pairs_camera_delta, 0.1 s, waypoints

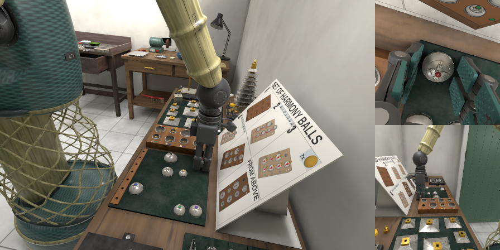R 49 111 601, -8 85 51, -16 50 -85, 47. Camera 429, 8 -85 -52

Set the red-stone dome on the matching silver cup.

position x=+0 y=+2 z=+1 rotation rx=+0.1 ry=-0.4 rz=-0.4
